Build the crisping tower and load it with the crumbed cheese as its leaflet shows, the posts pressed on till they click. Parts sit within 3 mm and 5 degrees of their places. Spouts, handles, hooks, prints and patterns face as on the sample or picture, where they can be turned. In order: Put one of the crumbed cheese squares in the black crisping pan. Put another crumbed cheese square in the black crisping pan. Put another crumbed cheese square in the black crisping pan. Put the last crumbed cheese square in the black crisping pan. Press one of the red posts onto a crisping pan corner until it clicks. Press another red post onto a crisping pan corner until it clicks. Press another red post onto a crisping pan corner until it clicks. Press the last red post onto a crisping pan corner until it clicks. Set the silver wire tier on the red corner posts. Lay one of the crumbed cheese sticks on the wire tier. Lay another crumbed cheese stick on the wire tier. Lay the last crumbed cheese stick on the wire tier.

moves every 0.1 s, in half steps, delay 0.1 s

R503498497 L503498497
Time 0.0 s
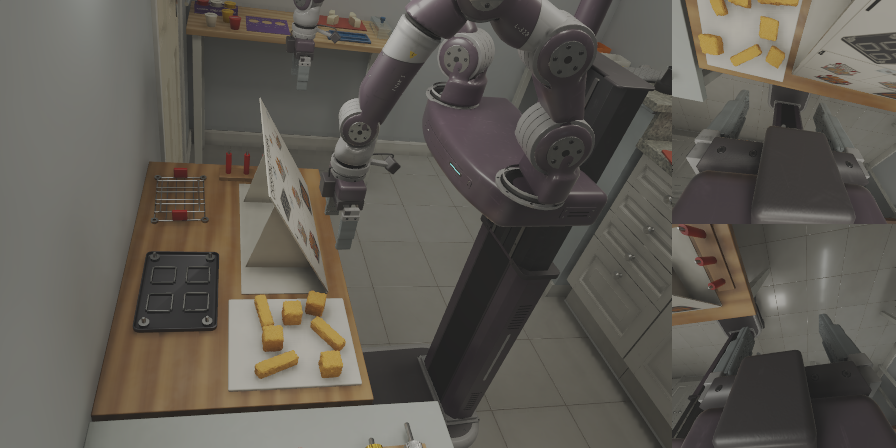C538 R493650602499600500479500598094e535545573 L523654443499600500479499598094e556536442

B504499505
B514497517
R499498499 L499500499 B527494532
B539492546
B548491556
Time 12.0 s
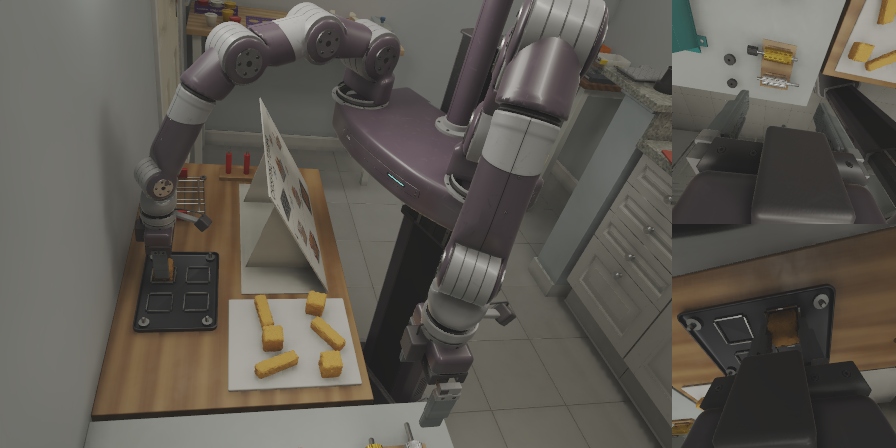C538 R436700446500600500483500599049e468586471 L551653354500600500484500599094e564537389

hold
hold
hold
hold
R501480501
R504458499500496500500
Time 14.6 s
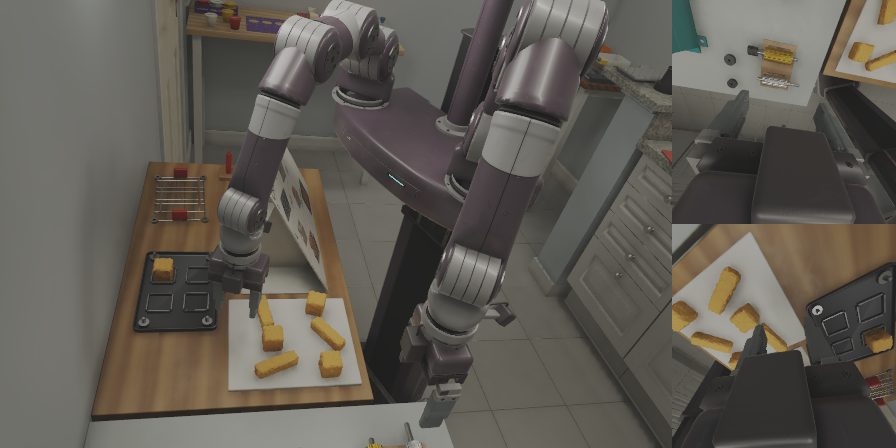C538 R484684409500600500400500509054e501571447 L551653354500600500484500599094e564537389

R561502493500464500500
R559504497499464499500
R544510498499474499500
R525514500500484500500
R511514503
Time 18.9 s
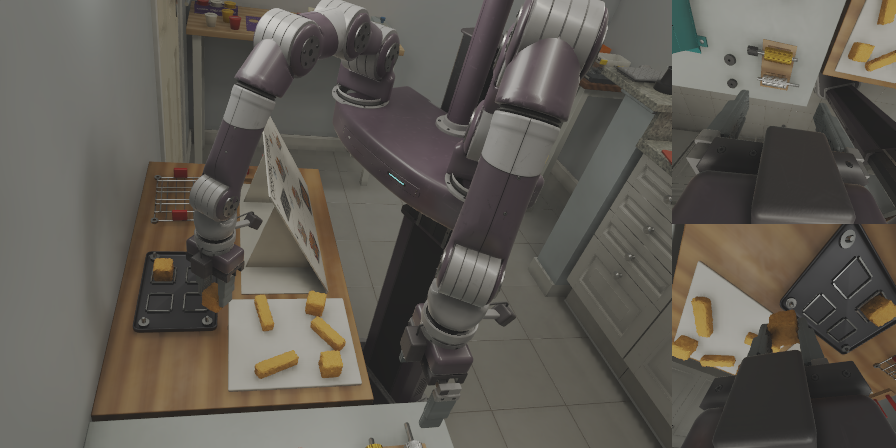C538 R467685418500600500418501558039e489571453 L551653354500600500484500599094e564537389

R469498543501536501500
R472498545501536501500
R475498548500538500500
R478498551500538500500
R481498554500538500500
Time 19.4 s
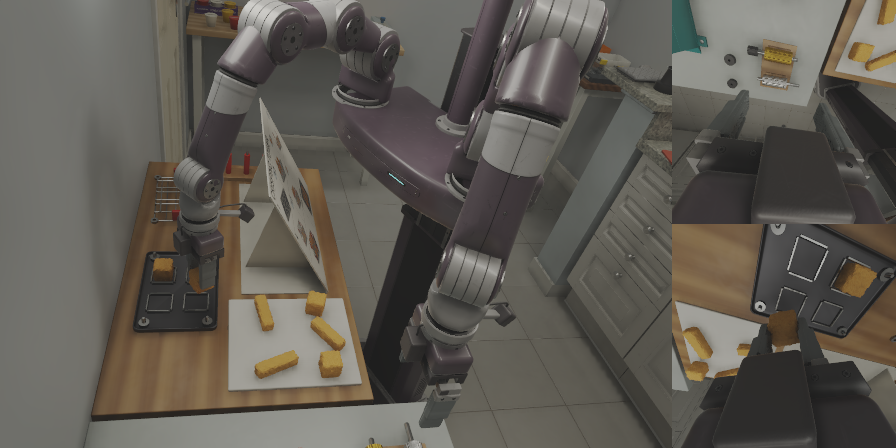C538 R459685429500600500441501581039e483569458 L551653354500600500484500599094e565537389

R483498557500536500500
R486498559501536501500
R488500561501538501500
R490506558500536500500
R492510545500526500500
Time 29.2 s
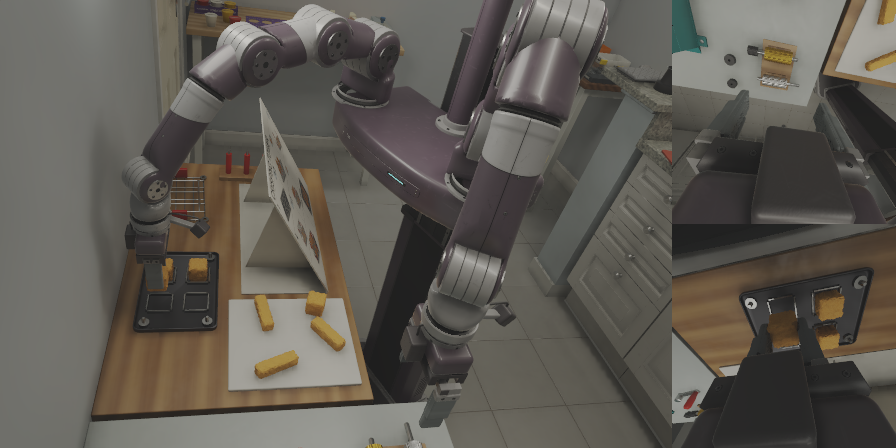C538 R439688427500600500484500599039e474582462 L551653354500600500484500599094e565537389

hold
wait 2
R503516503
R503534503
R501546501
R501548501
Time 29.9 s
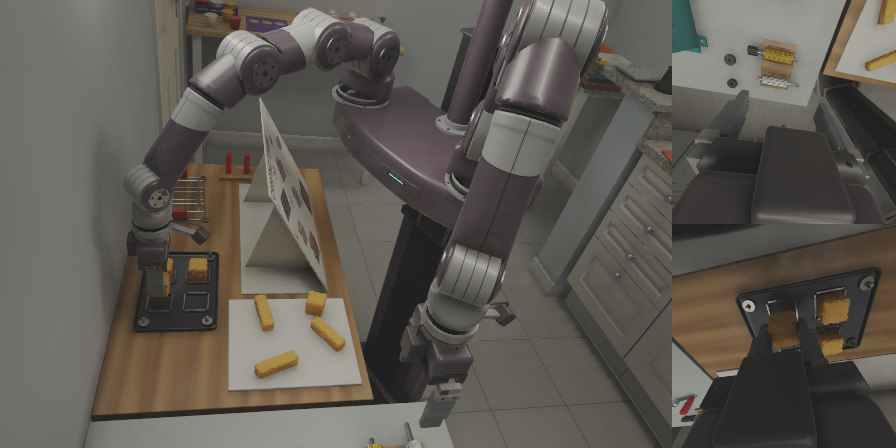C538 R439694426500600501484499599039e474589462 L551653354500600500484500599094e565537389

R503536503
R501520504
R500508503
R501504501499500501510
R501500501
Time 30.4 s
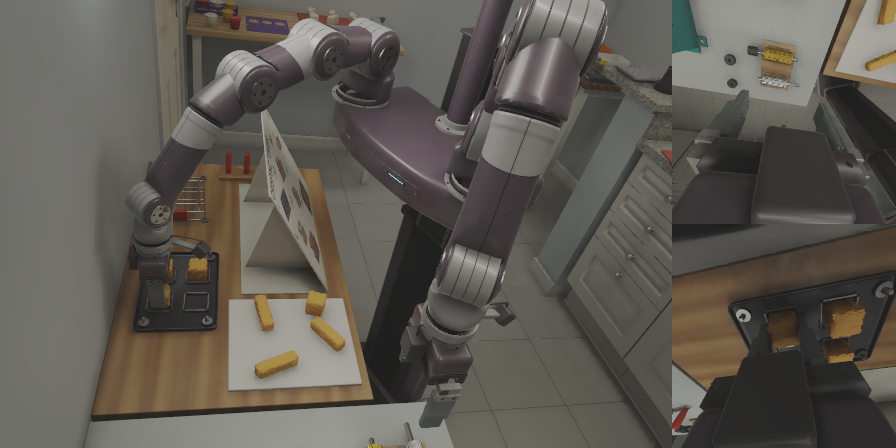C538 R439700426500600500484500599049e474594462 L551653354500600500484500599094e565537389

hold
hold
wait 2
R503480503
R507460501500498500500
R523440494500494500500
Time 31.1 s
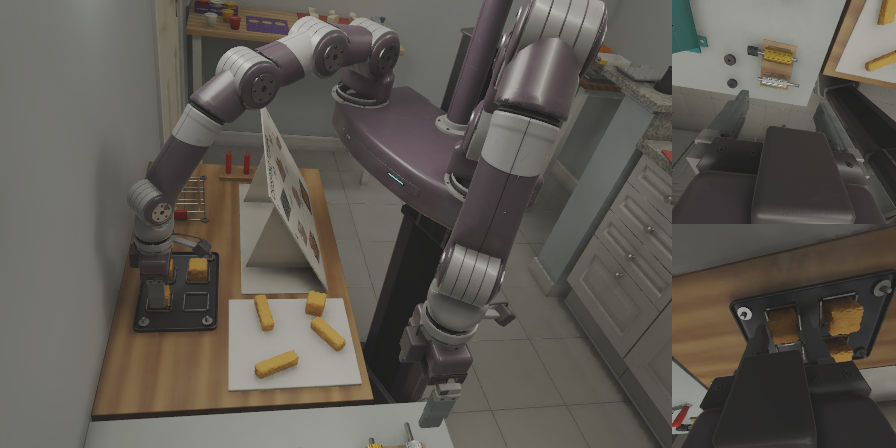C538 R440696426500600500483500599049e475590462 L551653354500600500484500599094e565537389

R544428487500488500505
R571446480501482499500
R589472473500478497500
R599488471500474497500
R600496475500470500500
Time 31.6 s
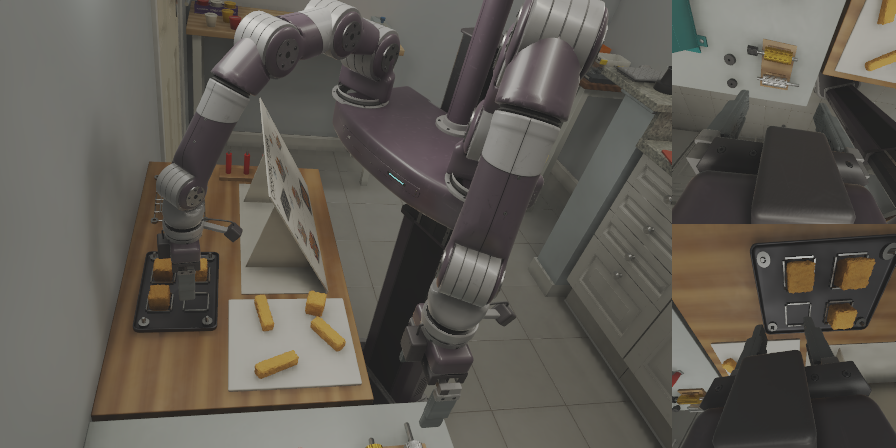C538 R459685420500600500466500594054e485574456 L551653354500600500484500599094e565537389

R602498482500466500500
R599498488500464497500
R592498495500464497500
R586498501499464499500
R579498505499464499500
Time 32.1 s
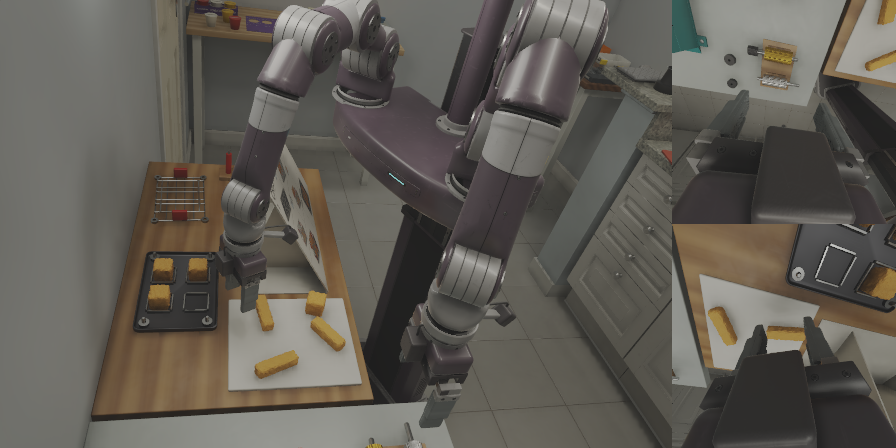C538 R485685418500600500437500578054e500568450 L551653354500600500484500599094e564537389

R574500511501464499500
R567498515501464499500
R562498519499464499500
R560498522499464499500
R555498524501464499500
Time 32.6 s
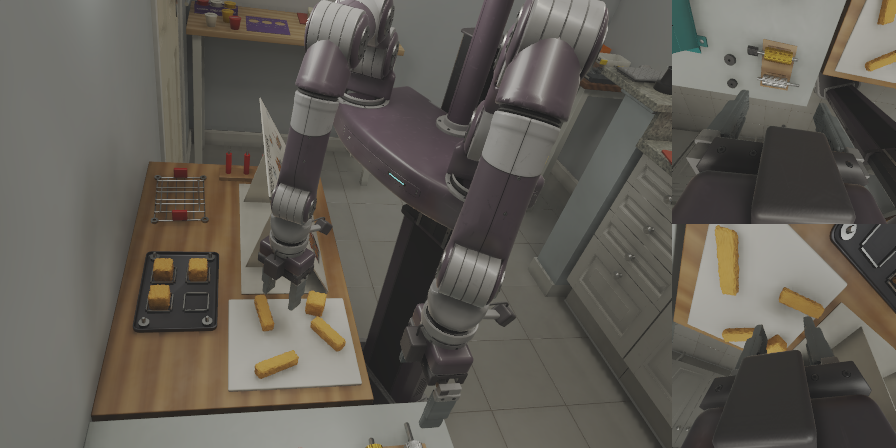C538 R504685422500600499414500552054e511564449 L551653354500600500484500599094e564537389

R551498528501464499500
R548500531499464499500
R547502532499464499500
R544506529500466500500
R533512524500476500500
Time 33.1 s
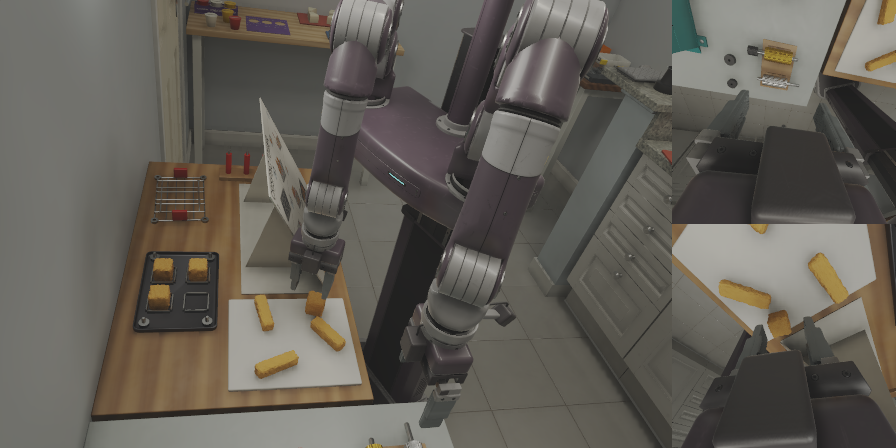C538 R517686430500600500402500519054e519562449 L551653354500600500484500599094e564537389

R521514515501486499500
R509512508501492499500
R501508504500498500500
R500504503
hold
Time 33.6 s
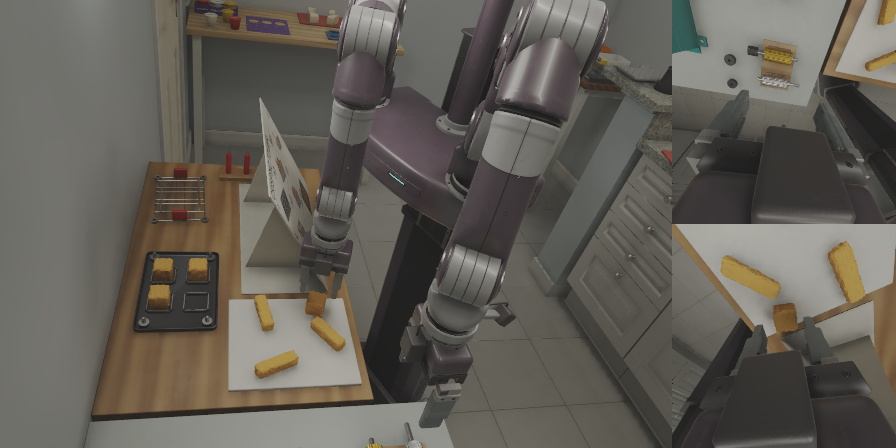C538 R519689431500600500401500512054e521564448 L551653354500600500484500599094e564537389

hold
R500510506500502500500
R500522508500504500500
R500536508
R500542506499502499497
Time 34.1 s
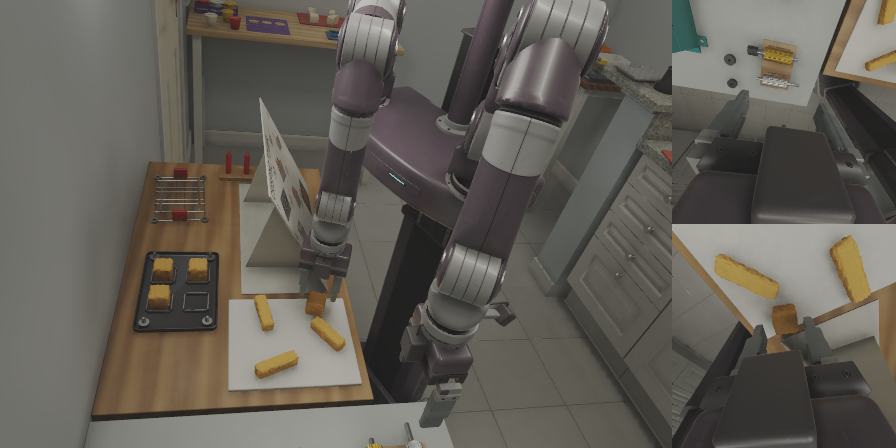C538 R519694432500600500401500514054e521569447 L551653354500600500484500599094e564537389

R500536506499502499496
R501522504499502501497
R501510504
R500500503500500500497
R500498503
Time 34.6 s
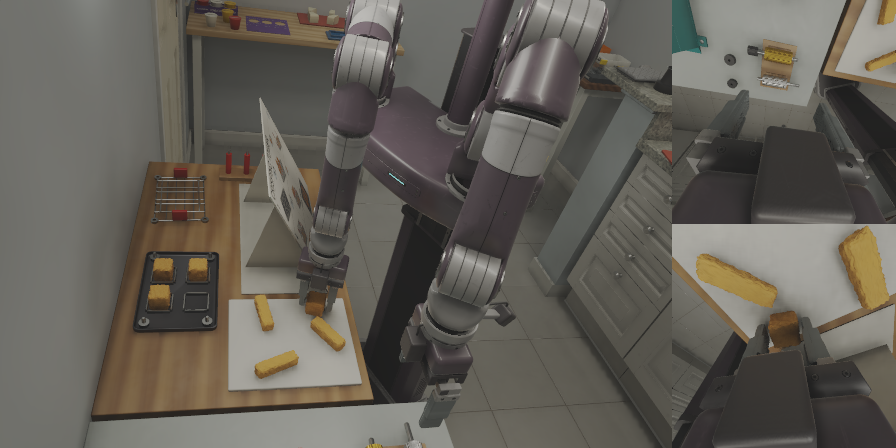C538 R519700433500600500401500516045e520574445 L551653354500600500484500599094e564537389

R500498503500500500497
hold
R501498501500500500497
hold
R500498503500500500497
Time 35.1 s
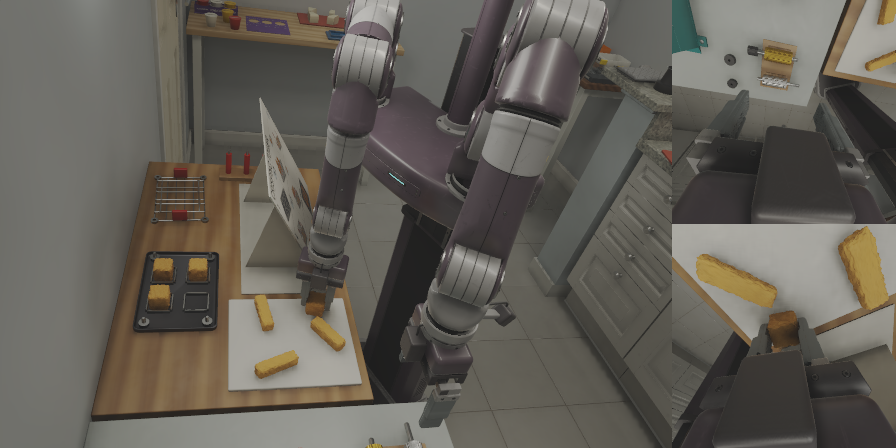C538 R519700433500600500401500516039e520574445 L551653354500600500484500599094e564537389

hold
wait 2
R501480501
R499458499499502501500
R489438492499512501500
R477430483500522500500
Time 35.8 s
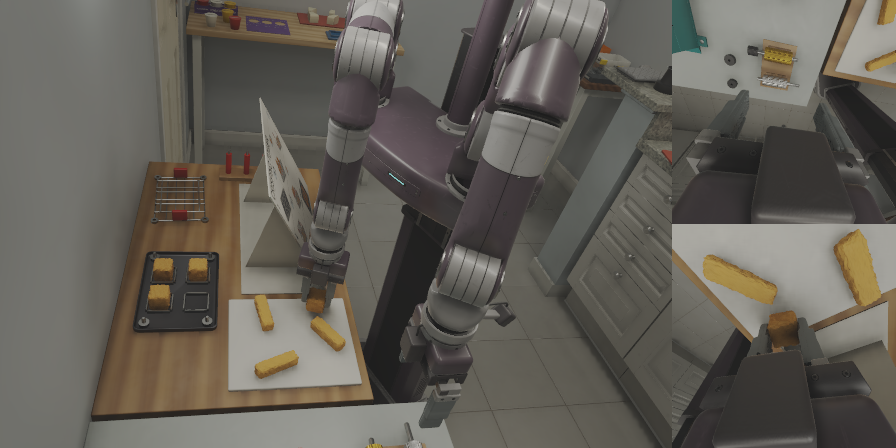C538 R519694432500600500402500518039e520566447 L551653354500600500484500599094e564537389

R467448476501530499500
R462476473500536500500
R459492471500538500500
R457498472500538500500
R455498478500538500500
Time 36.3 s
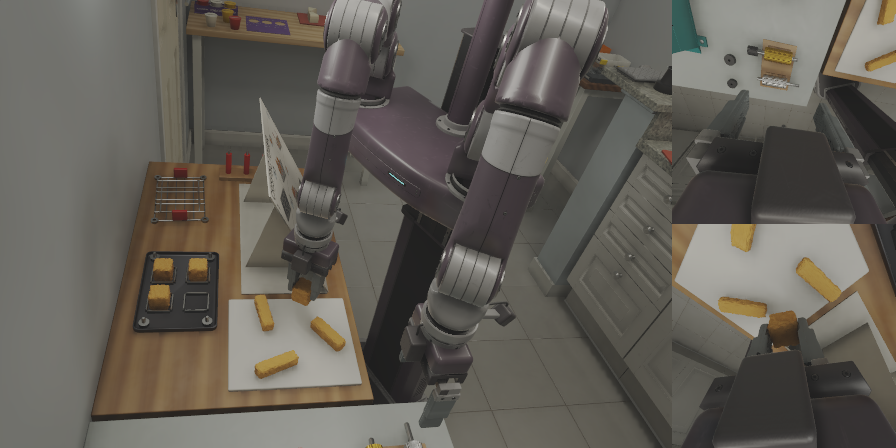C538 R509685424501600500412501547039e513563449 L551653354500600500484500599094e564537389

R453498482499538501500
R448498488499538501500
R443498489499538501500
R439498493501538501500
R436498502501536501500
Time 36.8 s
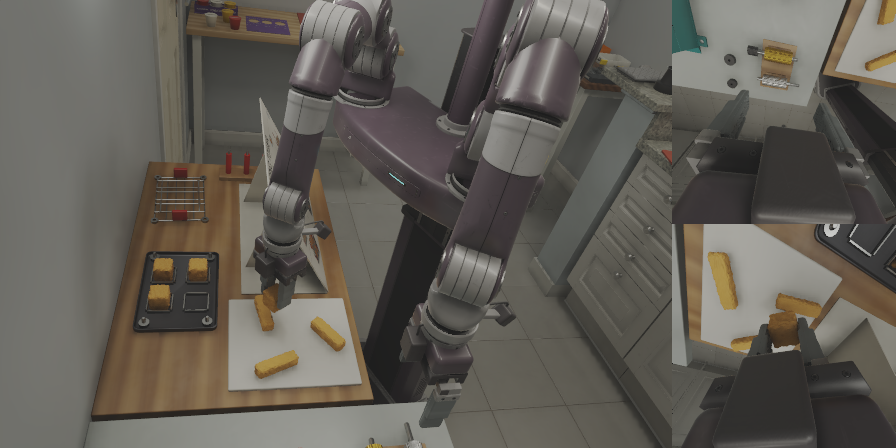C538 R494685419501600500435500576039e504566450 L551653354500600500484500599094e564537389

R431498510499536501500
R424498517499538501500
R414498527500538500500
R408498536500536500500
R413502540500532503500
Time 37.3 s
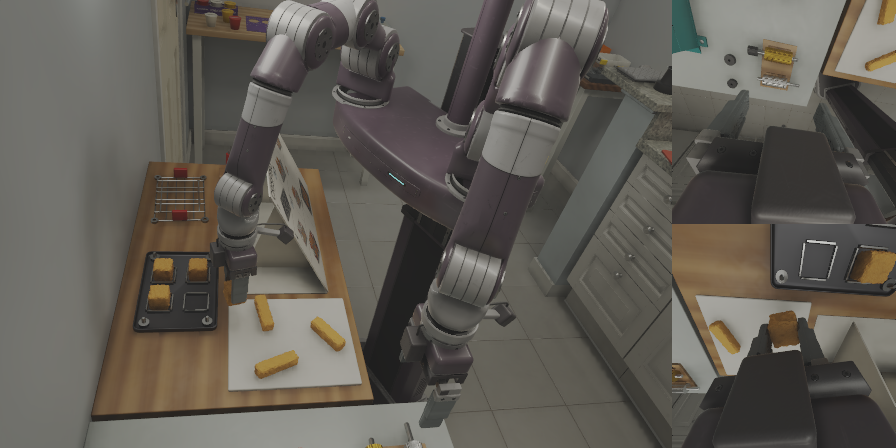C538 R472685422501600500466500594039e490569456 L551653354500600500484500599094e564537389

R424506540500526503500
R448510530500518500500
R472514517500510500500
R489510509
hold
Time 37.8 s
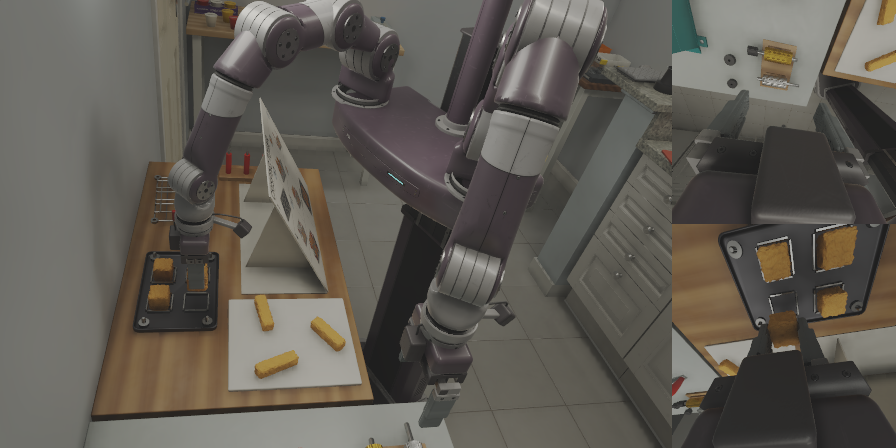C538 R457688429501600500484500599039e482573460 L551653354500600500484500599094e565537389

hold
hold
hold
hold
hold
R501516501
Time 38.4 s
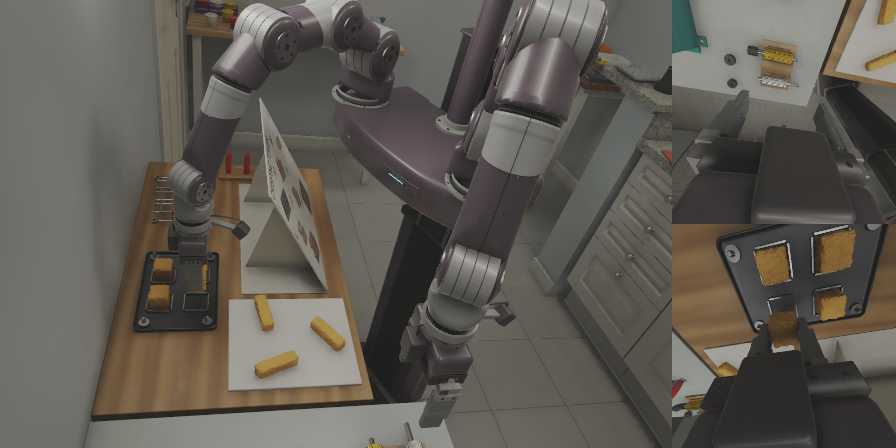C538 R457688429501600500484500599039e482573460 L551653354500600500484500599094e564537389

R501534501
R500544503
R500546503
R501536504499500501500
R501520504
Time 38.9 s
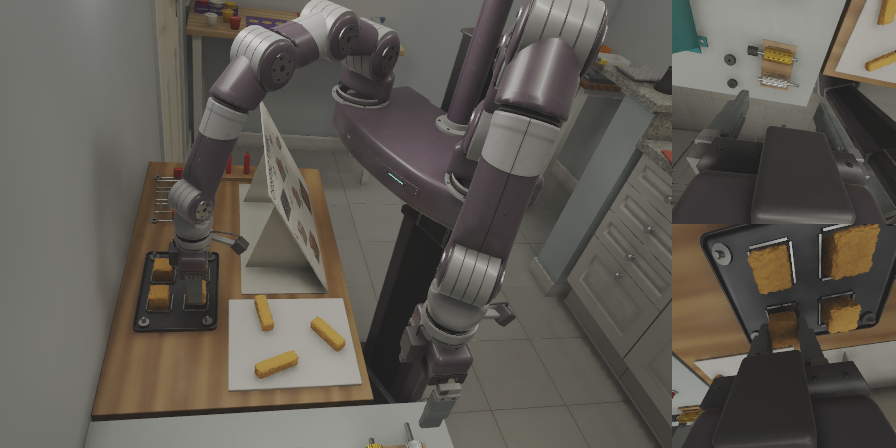C538 R457699429501600500484500599039e481583459 L551653354500600500484500599094e565537389

R500508503
R501504501500500500510
hold
hold
hold
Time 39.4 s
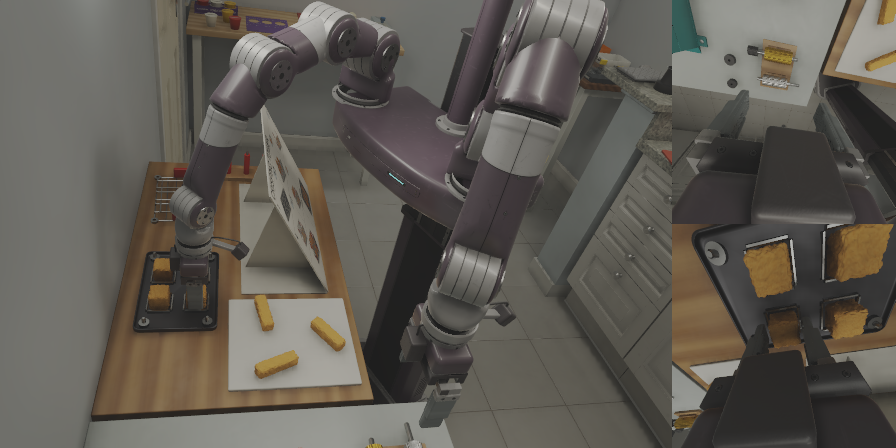C538 R457701429500600500484500599049e481585458 L551653354500600500484500599094e565537389

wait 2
R500478503
R500454503
R499428507500498500500
R494406514499494501500
R483408537499486501500
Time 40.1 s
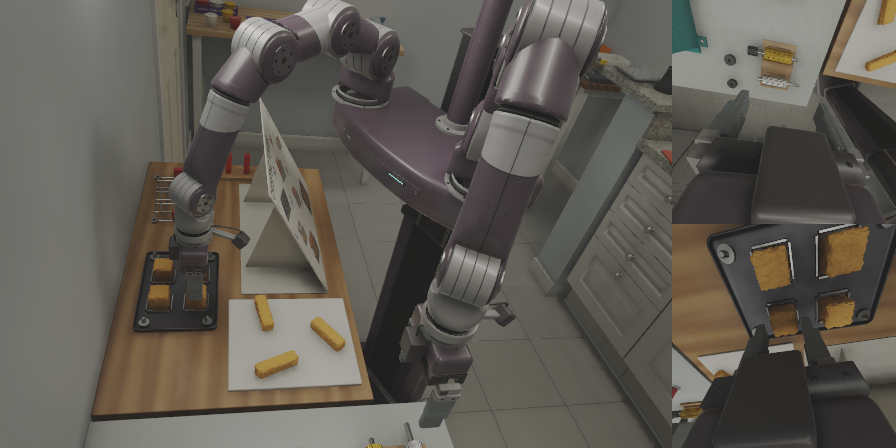C538 R456689430500600499482500598049e482571461 L551653354500600500484500599094e565537389

R472426560499478501483
R462458581496472501500
R458486594494466503500
R465498601493462504500
R474500601493462504500
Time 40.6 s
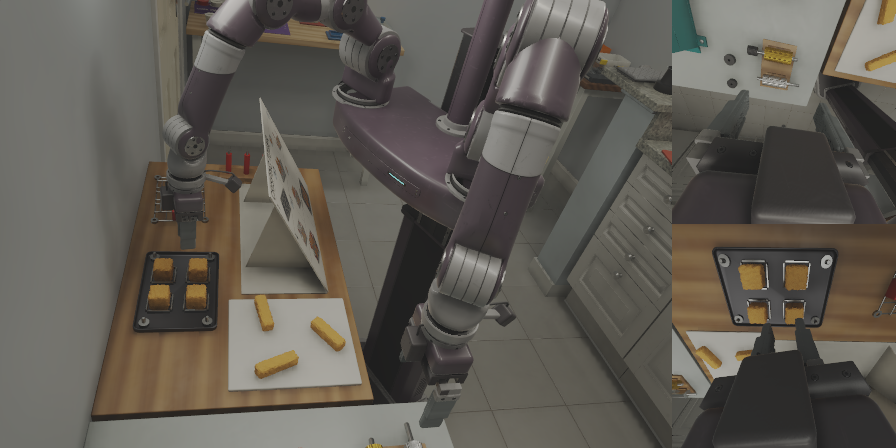C538 R447676449498600494458504591032e475558476 L551653354500600500484500599094e564537389

R481498602494462506500
R487498602494462506500
R494500603494462506500
R498500605494464506500
R503500605494464506500
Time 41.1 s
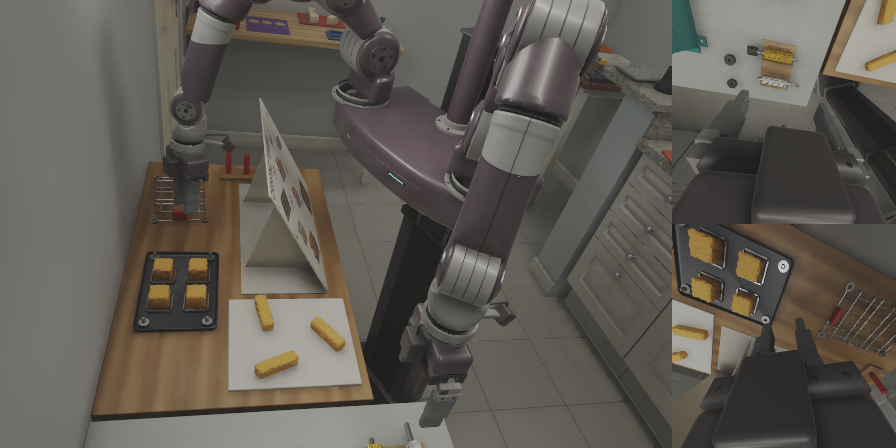C538 R442676476496599487429507570032e471556497 L551653354500600500484500599094e565537389

R509500605496462504500
R513498606496462504500
R518498605493464504500
R519500606493462504500
R522500606494462506500
